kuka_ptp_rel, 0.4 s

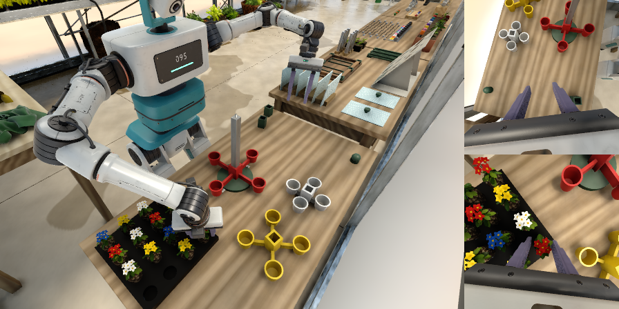R joints 96 44 -123 78 -64 68 -111, 485 -282 58, -17 17 -97, 71 71 0, 53. L joints 124 76 -120 103 -67 78 -46, 442 343 240, 11 -32 -94, -94 -34 0, 58. Torso joints 322. Base. Camera 787 -501 749, -46 56 -69, 77 64 0

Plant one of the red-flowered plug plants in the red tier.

R: PTP_REL {A1 -0.03, A2 -0.02, A3 0.01, A4 -0.05, A5 0.01, A6 0.00, A7 -0.02}
R: GRIP(46.5)
